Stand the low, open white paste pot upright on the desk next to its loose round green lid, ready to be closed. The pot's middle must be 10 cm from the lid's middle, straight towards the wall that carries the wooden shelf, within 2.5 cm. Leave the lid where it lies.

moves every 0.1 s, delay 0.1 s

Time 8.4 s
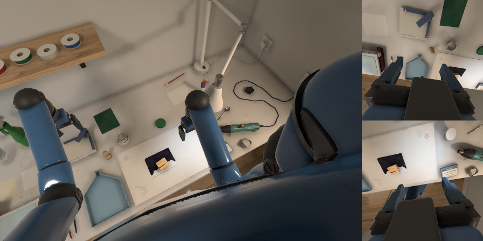C560 R511687343500600500588500547094e540651272 L385677337500600500588500547094e421634267

hold
R491501501501499501500
R478503503504497503500
R465504504506494505500
R454505505507493507500
R449506507509492508500
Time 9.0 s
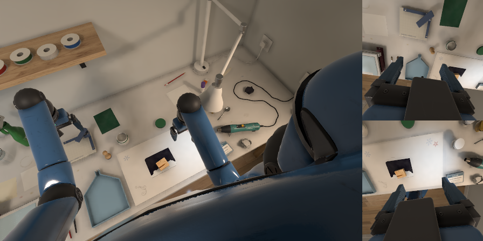C560 R499688344494600506585502552094e539651273 L385677337500600500588500547094e421634267

R447506507509492508500
R447506506509492508500
R447505507509491508500
R447505507509491508500
R447505506509492509500
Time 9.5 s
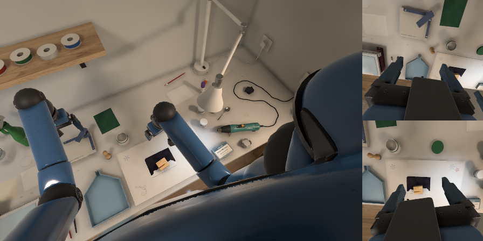C560 R470692348478595521575503566094e535651277 L385677337500600500588500547094e421634267

R447505506509492509500
R447505506509492508500
R448505506509492508500
R450504506508492508500
R459503505507493507500
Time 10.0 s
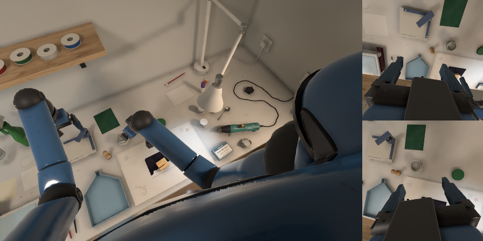C560 R443695351463588530565502576094e527649282 L385677337500600500588500547094e421634267

R471502504505495505500
R484501502503497503500
R494499500
hold
hold
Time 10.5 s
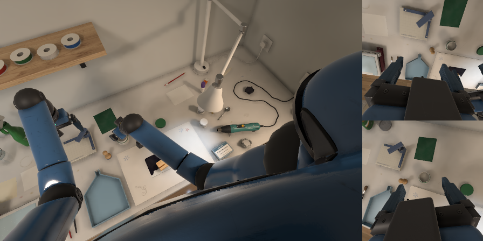C560 R429696352454582534559500581094e521648285 L385677337500600500588500547094e421634267

hold
R500502501 L500502500
R500508501e500508500 L500508500e500508500
R500516500e500517500 L500515499e500517500
R501522499e500521499 L500521499e500521499
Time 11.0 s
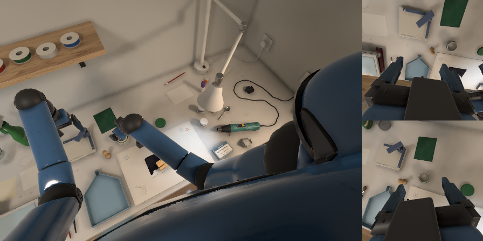C560 R429697353454582534559500581094e521648286 L385678337500600500588500547094e421634267

R500524500e500520500 L500525500e500520499
R500522500e500520500 L500523500e500520500
R500520500e500520500 L500520500e500520500
R500520500e500520500 L500519500e500520500
R500519500e500520500 L500519500e500520500
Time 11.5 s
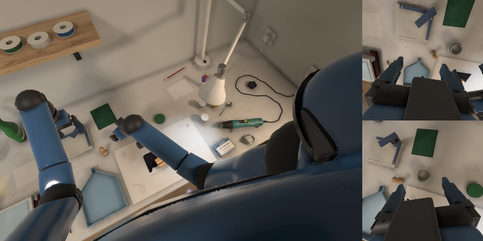C560 R429698353454582534559500581094e521646285 L385679337500600500588500547094e421633267

R500519500e500520500 L500519500e500520500
R500519500e500520499 L500518500e500520500
R500515500e500520499 L501514500e500520501
Re501513499 L501506500e500513501
hold
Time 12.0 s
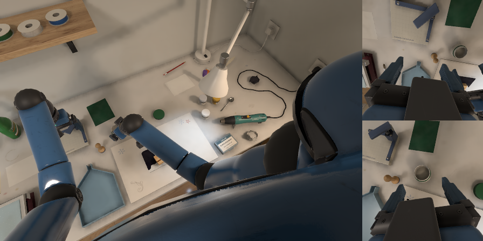C560 R429697353454582534559500581094e521648285 L385678337500600500588500547094e421634267

hold
R501501499 L500501499
hold
R500501500
R494510504
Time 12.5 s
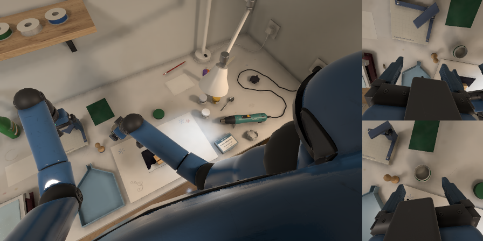C560 R430696353454582534559500581094e521648285 L385677337500600500588500547094e421634267

R488521508
R485527511
R485528511
R487525510
R489520508
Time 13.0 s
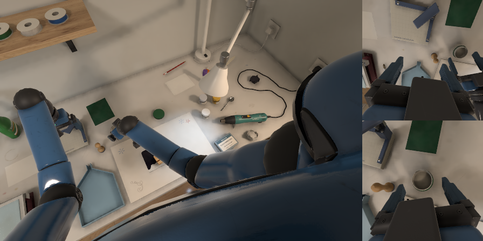C560 R423709358454582534559500581094e514645291 L385677337500600500588500547094e421634267

R492514506
R494510504
R497506502
hold
hold
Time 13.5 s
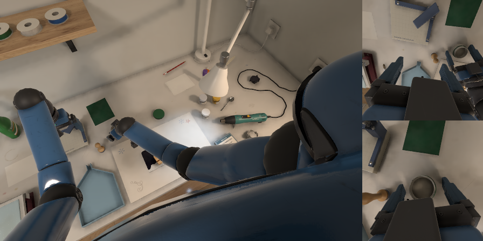C560 R419715360454582534559500581094e507641296 L385677337500600500588500547094e421634267

R501499499500501500460
R500500499500501500460
R500500500500500500460
hold
R500500500500500500460
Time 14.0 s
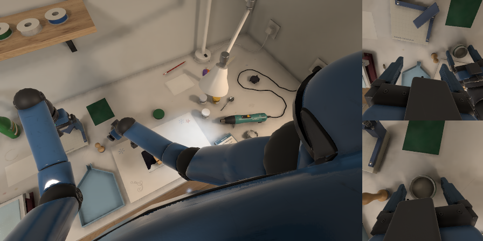C560 R419715360454582534560500580081e507641295 L385677337500600500588500547094e421634267

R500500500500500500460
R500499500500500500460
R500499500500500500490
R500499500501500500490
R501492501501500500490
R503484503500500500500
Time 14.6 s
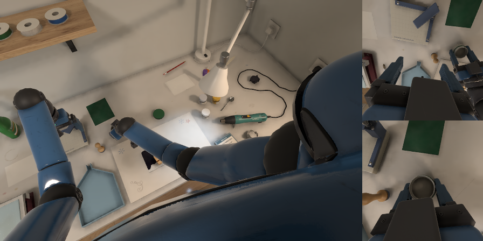C560 R419715360454582534560500580058e507641295 L385677337500600500588500547094e421634267

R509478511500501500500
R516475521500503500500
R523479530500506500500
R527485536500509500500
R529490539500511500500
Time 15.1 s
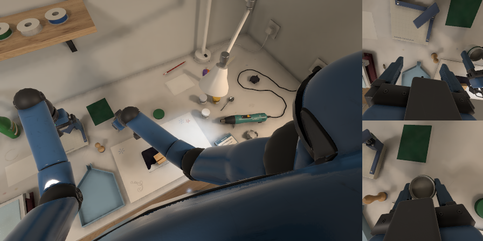C560 R426704369456582537563500577058e511642296 L385677337500600500588500547094e421634267

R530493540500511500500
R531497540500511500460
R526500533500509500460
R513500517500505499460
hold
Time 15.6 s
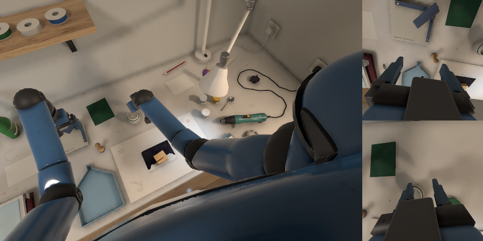C560 R442701390463582544577501563048e514641303 L385677337500600500588500547094e421634267

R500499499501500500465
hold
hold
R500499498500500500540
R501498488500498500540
